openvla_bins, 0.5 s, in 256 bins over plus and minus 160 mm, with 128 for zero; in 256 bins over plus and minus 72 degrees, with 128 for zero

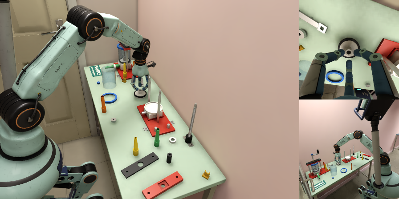R -53 -71 1218, -3 80 60, 11 60 -79, 27, tips 0 -22 147, 18 11 146, -19 11 147. Base. Camera 741, 3 -80 -60

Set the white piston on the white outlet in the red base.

128 141 139 128 129 127 49 128 128 128 128 128 128 128 128 128 128 128 128
